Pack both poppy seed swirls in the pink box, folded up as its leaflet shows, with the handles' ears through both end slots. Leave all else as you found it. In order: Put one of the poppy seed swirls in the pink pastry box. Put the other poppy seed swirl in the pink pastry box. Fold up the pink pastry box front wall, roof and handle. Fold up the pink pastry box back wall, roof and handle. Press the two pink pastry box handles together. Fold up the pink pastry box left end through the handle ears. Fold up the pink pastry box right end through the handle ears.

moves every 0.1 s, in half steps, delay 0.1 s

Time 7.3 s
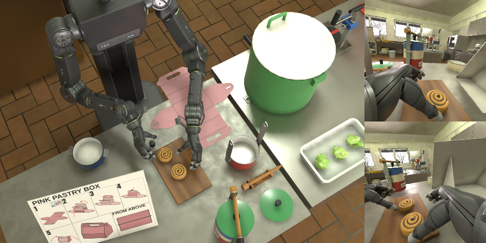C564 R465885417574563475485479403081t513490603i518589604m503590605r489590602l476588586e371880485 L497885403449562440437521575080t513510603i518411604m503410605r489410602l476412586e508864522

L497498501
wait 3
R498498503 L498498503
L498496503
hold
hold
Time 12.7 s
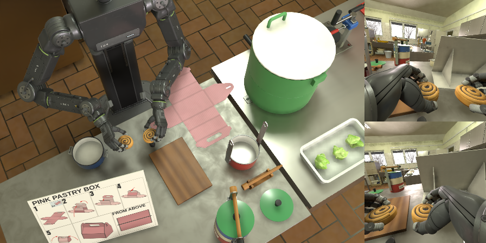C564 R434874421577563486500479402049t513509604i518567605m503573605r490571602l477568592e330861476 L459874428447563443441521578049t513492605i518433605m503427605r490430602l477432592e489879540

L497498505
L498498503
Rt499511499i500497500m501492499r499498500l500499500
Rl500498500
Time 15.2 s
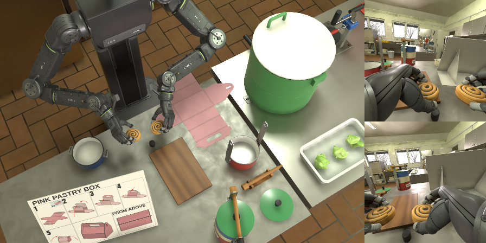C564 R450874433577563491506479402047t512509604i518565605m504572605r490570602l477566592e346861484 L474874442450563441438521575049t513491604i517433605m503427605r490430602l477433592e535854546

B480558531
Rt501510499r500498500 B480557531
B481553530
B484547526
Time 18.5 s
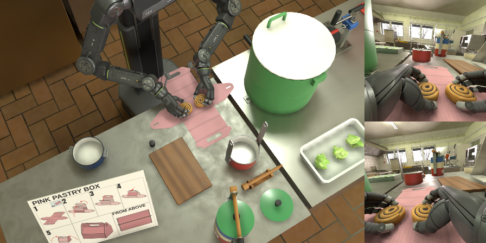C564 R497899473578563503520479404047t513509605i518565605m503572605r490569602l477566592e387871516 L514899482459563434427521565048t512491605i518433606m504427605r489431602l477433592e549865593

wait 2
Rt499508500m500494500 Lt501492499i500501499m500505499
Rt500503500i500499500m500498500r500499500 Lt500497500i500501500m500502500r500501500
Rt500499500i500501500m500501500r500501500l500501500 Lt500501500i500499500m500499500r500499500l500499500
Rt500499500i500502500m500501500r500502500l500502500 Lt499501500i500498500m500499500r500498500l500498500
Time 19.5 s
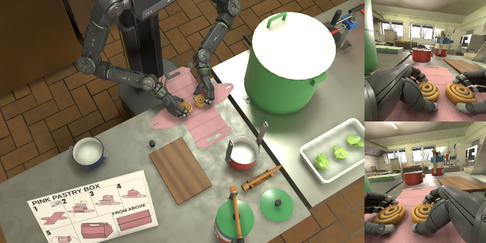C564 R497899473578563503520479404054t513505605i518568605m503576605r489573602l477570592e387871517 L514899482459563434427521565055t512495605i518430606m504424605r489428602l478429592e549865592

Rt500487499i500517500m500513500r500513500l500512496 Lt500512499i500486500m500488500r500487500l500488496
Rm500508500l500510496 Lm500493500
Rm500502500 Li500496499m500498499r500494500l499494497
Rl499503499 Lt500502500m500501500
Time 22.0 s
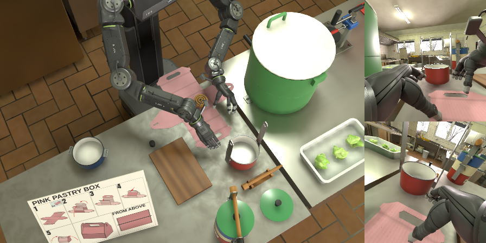C564 R529892433530594517549500413081t513492604i518587605m503587605r489587602l477585587e435844478 L540888464488564424424543548080t512508604i518417606m504414605r489413602l477415588e550860580

hold
hold
R500498503 L499500501
hold
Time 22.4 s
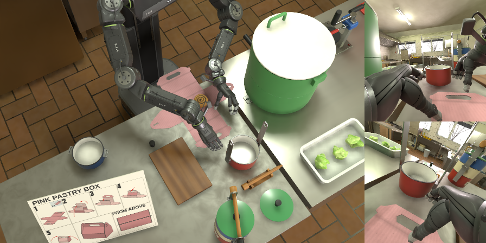C564 R529892432528595516550500414081t513492604i518587605m503587605r489587602l477585587e437843478 L540888464489563424424544548080t512508604i518417606m504414605r489413602l477415588e549860580

hold
hold
hold
R499498504
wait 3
Rm500499500
Ri498501500m500485498r500493501l499500500
Rt500499500i497502500m501463487r500474497l501484505
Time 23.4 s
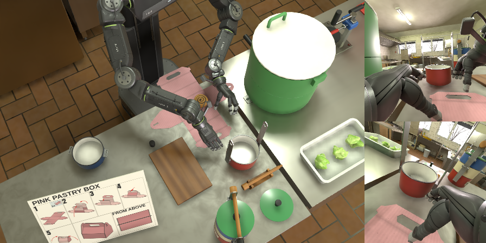C564 R529892432528595516550500413080t513492604i518587605m503583605r489585602l477585588e437843478 L540888464489563424424544548080t512508604i518417606m504414605r489413602l477415588e549860580

Rt500498499i496502499m502455467r501451476l505459497
Ri497501499m502469462r502458459l506451474
Ri498501499m501487472r501477460l503468458
Rr501496478
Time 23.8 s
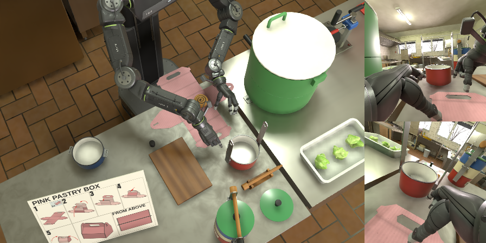C564 R529892432528595516550500413059t513490603i514586605m505538566r491534564l482531565e437843478 L540888464489563424424544548080t512508604i518417606m504414605r489413602l477415588e549860580

Rt500499500m500499496l499501485
Rr500500498l501500497
Rr500500498l501500498
hold
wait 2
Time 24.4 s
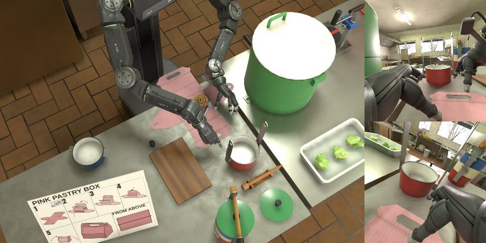C564 R529892432528595516550500413060t513489603i513586605m505537563r492534556l482533550e437843478 L540888464489563424424544548080t512508604i518417606m504414605r489413602l477415588e549860580

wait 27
R499500501t500506502i500498501 Lt500497501m500501500r501502500l500502501
R499504501t500510499i499493498 L499502501t500494501i500500499m500504500r501505500l500503502
R500508503t500514494i500488491 L500504503i500500499r500505500
R500512503t500513489i500488488 L500508503t500497500i500499499m500504500r500504500e500498494
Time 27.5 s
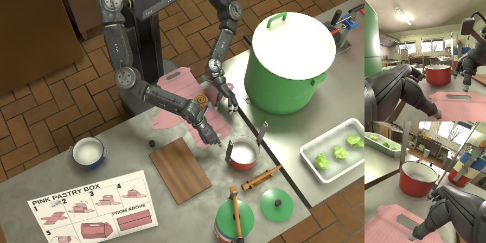C564 R529893432528595516550500413044t513500603i513577603m505537563r492534556l482533550e437843478 L540889464489563424424544548072t513503605i518420607m504417605r490417602l477418589e549860580

R500514503t500511488i500490489 L500510503
R500516503t500511492i500490494 L501512501
R499516504t501511496i501490498 L499512501i500493498
R499516504i501494499 L499512501t500493501i500497499m500502500
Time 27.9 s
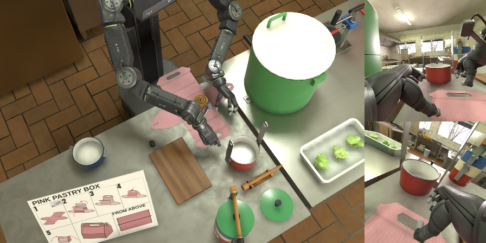C564 R530896432528595516550500414023t513514591i513563592m505537563r492534556l482533550e438844479 L540891464489563423424544548070t513502605i518420607m504419605r490419602l477419589e549860580

R500516503t501503500i501495500 L500512503t500500499i500495499m500501500
R500516503 L500512503i500499499
R500516503 L500512503i500498499
R499516501t500501500 L500512503t500502500i500499499
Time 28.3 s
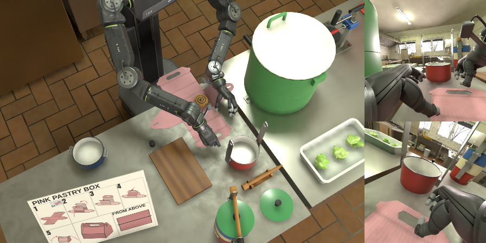C564 R530898432528595516550500414017t514518591i514559592m505537563r492534556l482533550e439845480 L540893464489563423424544548069t513501604i518420607m504420605r490419602l477419589e548861580

R499516501t500502500 L500512503
R500516503t499499499i500499499 L500512503
R500516503t500501500i499500500 L500512503t500496501i500494499m500501500l500498499
R500516503t500501500 L500512503t500487501i500498500m500503500l500499499
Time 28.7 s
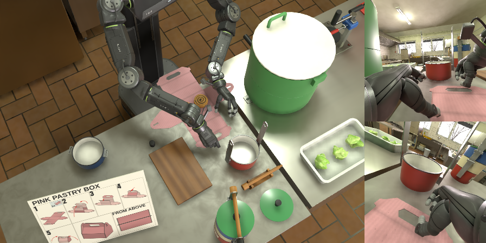C564 R530901432528595516550500413016t514518591i514558591m505537563r492534556l482533550e440846481 L541895464489563423424544548069t513502605i518419607m504420605r490419602l477418589e547862580

R500514503i500501500 L499512501t500501500i500498499m500499500l500501500
R497514503 L499512501t500504499i500500499l499500500
R497514503 L499512501i500499499l500500501
R497514503 L499512501i500497499
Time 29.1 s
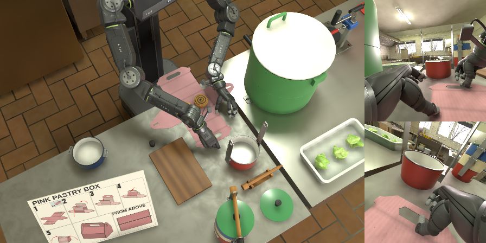C564 R530904432528595516550500413015t514520591i514559591m505537563r492534556l482533550e441847482 L541897464489563423424544548067t514499605i517421607m504419605r490419602l477417589e546863580

R499510501 L500512500
R499508501 L500510500
Lt497505500i500496498
Lt495506500i500496498
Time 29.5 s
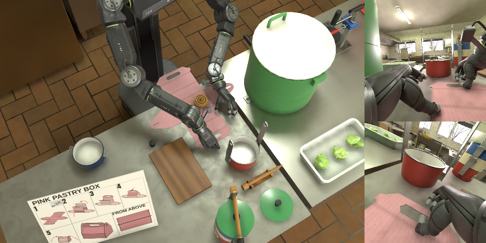C564 R530905432528595516550500414015t514520590i514559591m505537563r492534556l482533550e442847482 L541898464488563424424543548065t516497605i517421607m504419605r490419602l477420590e545863580

R500504500 L500508497t494507499
Lt493508498
Lt493509498i501496498
Lt492510498
Rt500502501i500498501 Lt491510498
R500502500t500504500i500496500 L497506497t490511498
Ri500495500 Lt489511497i500497498
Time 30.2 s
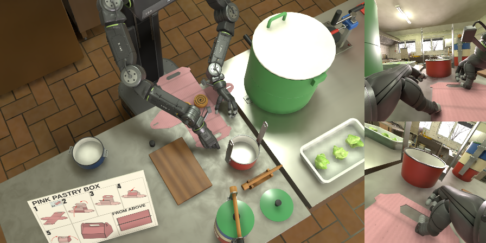C564 R530905432528595516550500414014t514520590i514558591m505537563r492534556l482533550e442847482 L541898464488563424423543548066t516498605i518420607m504419605r490419602l477420590e545863579

Rt500504500i500495500 Lt489512496i500497498
R497500500i500495500 Lt489513496i500497498
R497500500i501495500 Lt488513496i500496498
Rt500502500i501495500 Lt488513496i500496498
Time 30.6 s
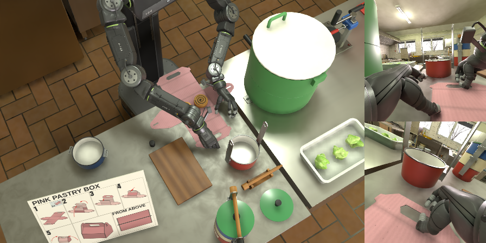C564 R530905432528595516550500414007t515525590i515552591m505536562r492534556l482533550e442847482 L541897464488563424423543548066t515499605i518421607m504419605r490419602l477420590e546863579

Rt500503500i501495500 L497508500t488514495i500496498
Rt500503500i499500500 Lt487514495
Rt500499500i500499500
Rt500504498i501495497m500500499r500500499l500500499 Lt487514495
Rt501509496i502490495m500500497r500500497l500500498 Lt487515495
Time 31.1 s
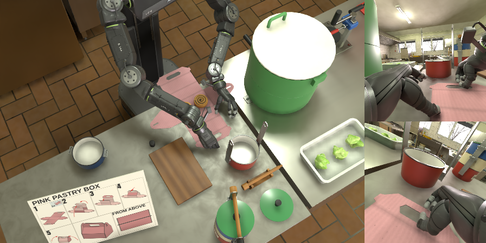C564 R530905432528595516550500413004t515526590i516549592m505537562r492534555l482533549e442847482 L541897464488563424423543548068t514500605i517420607m504419605r490419602l477420590e545863579

Rt501513494i502487492
Rm500500497l501500498 Lt487514494i500497498
Rt501514493i502486492m500500497r500500498l501501498 Li500497498
Rr500500498 Li500497498
Rm500500497r500500498l500500498 Lt487512495
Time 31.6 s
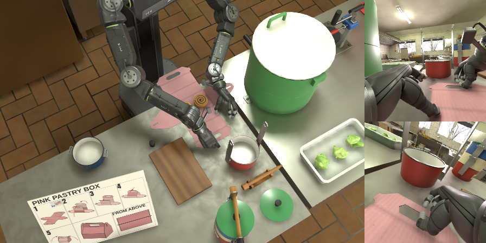C564 R530905432528595516550500413004t515527590i516549592m505537558r492534552l483533547e442847482 L540897463488563423423543548067t513500604i517420607m504419605r490419602l477420590e545863579

R499498501496500499500 Lt487511495i500496498
R499494501493500496500m500500498r500500498l500500498 Lt488510495
R497490503488500492500m500500498r500500498 Lt489511496
R497482503482500490500t502512494i503487492r500501498l500501498 Lt490511496
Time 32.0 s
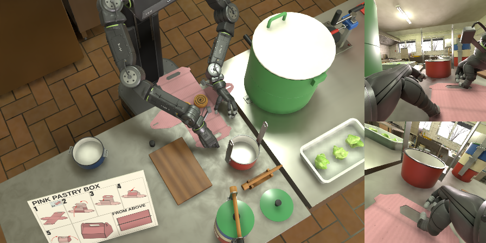C564 R530905432529595514550497414004t514527591i515549592m505537555r492534550l482533545e440848482 L540897463488563423423543548067t514500604i517420607m504419605r490419602l477420590e545863579

R496478504475500486500t502507496i502491495m500501498r500501498 Lt491512496i501497498
R496476507471500482500 Lt489512496
R495472509465500479500t501506497i501493496r500501499l500501499 Lt491512496i500497498
R495468512462500476500t501507497i501493496 Lt493512496i500496498
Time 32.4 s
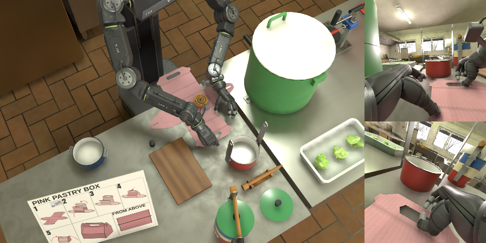C564 R530901432536593501549482415005t515526591i516549592m505538553r492535548l482534543e434852483 L541897463488563423423543547067t515500604i518420607m504419605r490419602l477420590e545863579

R492466515460500475500t501509496i502491495e457542526 Li500496498
R492464517460500475500t501510495i502490494r499501499 Lt495512496i500496498
R491462519460498475500t501512494i502489493 Lt493512496
R491462522459498474500t501513493i502488492
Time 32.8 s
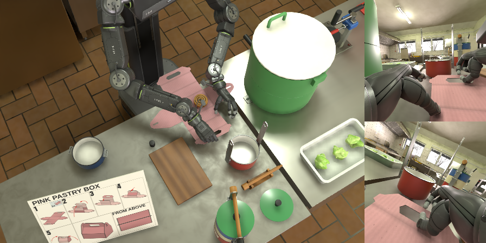C564 R529896433548586482545458421005t515526591i515549592m505538553r491536547l482535543e427859488 L541897464488563424423543548068t516500603i517420607m504419605r490419602l477420590e545863579

R488464522458500475500t502514492i503486491
R487466523458500475500
R486468525458500475500
R486470528459500474500i503487491e514568607
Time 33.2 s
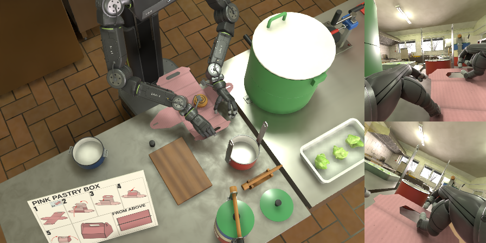C564 R528890436559573464539436434005t515526591i515548592m505538553r491536547l482535542e424869499 L541897464488563424423543548069t516501603i517420607m504419605r490419602l477420590e545863579

R483476528462502476500e526562615
R481484524464502481500e502534561
R481488521469502483500e484508515
R488488519475500486500e477496487 Lt492510497
